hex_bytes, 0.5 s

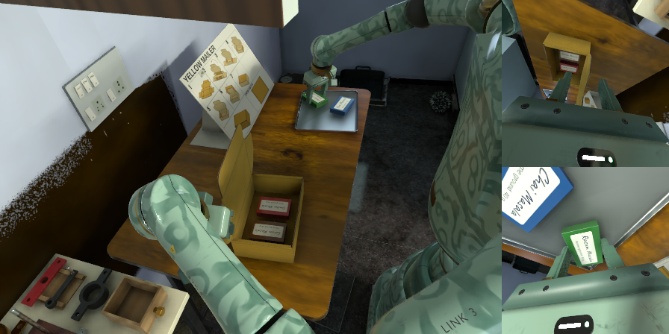R 155 702 1065, -10 98 19, -85 1 -52, 55. L -136 513 371, 10 88 46, -97 0 23, 50. Base. Camera 730, -9 70 71, 99 13 0

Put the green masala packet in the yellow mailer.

8158F44607D27FB7898378008008008008008008BE800800800
